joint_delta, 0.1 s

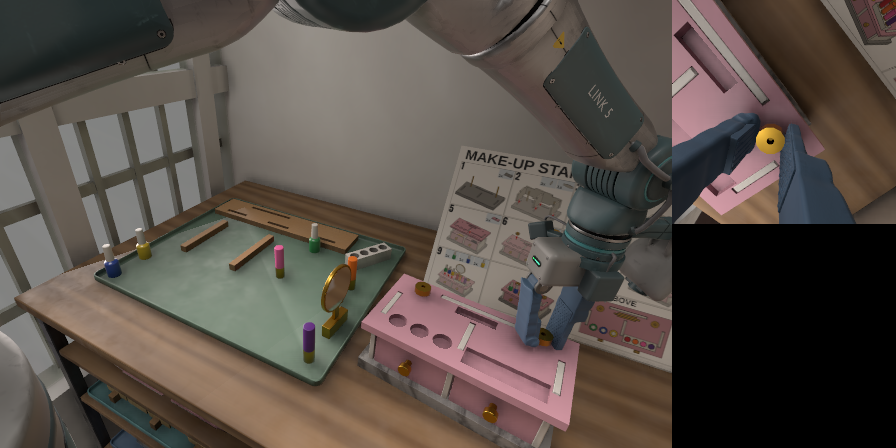R joints 39 64 59 0 57 108, 593 -448 108, 0 0 -100, 55 -83 0, 25. Torso joints 298. Base. Camera 111 -376 483, 75 44 -49, 52 -85 4

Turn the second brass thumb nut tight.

R505494512500493810492
